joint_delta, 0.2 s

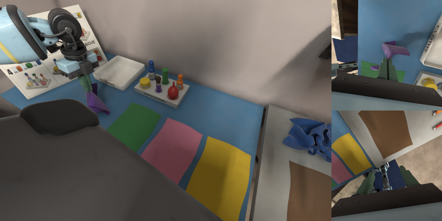R joints 131 64 -73 142 114 -102 89, 314 -250 232, 2 0 -100, -15 -99 0, 70. L joints 128 95 -98 114 -87 98 -65, 339 512 111, -15 -1 -99, 98 10 -15, 2. Torso joints 369. Base. Head 36 52. Camera 188 44 484, 50 36 -79, 59 -81 0

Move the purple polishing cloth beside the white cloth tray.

L481463488454510499491498 E500500
